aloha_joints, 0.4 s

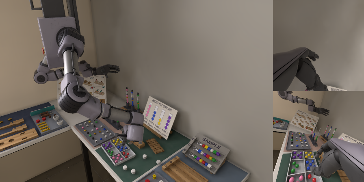R joints -32 59 93 120 -63 -88, 205 -400 874, -17 35 -92, 45 86 24, 16, tips 15 24 125, 22 67 126, 5 44 74, -11 40 66, -27 38 59. L joints -37 6 140 77 -29 -4, 344 108 1104, 40 -89 -22, -88 -30 -37, 96, tips 15 12 123, 26 -105 124, 5 -106 125, -16 -106 121, -40 -102 103. Torso joints 585. Base. Camera -98 -1221 1560, 39 82 -41, 90 -44 -3
[-0.651, 0.104, 2.439, 1.350, -0.500, -0.070, 1.00, 0.015, 0.012, 0.123, 0.026, -0.105, 0.124, 0.005, -0.106, 0.125, -0.016, -0.106, 0.121, -0.040, -0.102, 0.103, -0.560, 1.037, 1.619, 2.092, -1.105, -1.532, 0.16, 0.015, 0.024, 0.125, 0.022, 0.067, 0.126, 0.005, 0.044, 0.074, -0.011, 0.040, 0.066, -0.027, 0.038, 0.059, 0.585, 0.000, 0.000, 0.000]

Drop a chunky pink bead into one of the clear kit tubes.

[-0.651, 0.104, 2.440, 1.348, -0.500, -0.069, 1.00, 0.015, 0.012, 0.123, 0.026, -0.105, 0.124, 0.005, -0.106, 0.125, -0.016, -0.106, 0.121, -0.040, -0.102, 0.103, -0.648, 1.074, 1.728, 1.976, -1.008, -1.610, 0.09, 0.015, 0.029, 0.125, 0.022, 0.063, 0.126, 0.005, 0.044, 0.074, -0.011, 0.040, 0.066, -0.027, 0.037, 0.059, 0.585, 0.000, 0.000, 0.000]
